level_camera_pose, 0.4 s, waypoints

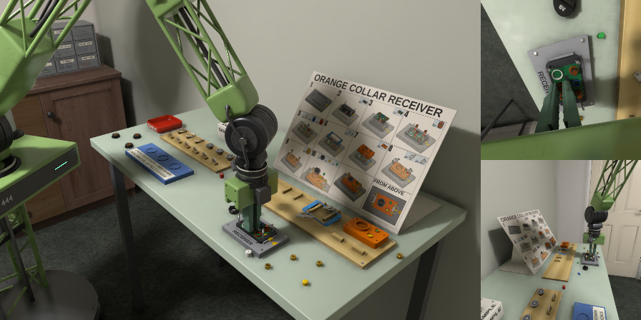R 19 569 759, 0 100 0, 78 0 63, 9. Camera 1410, -1 46 89, 100 1 0
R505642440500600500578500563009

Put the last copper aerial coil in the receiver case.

R505642440500600500578500562000
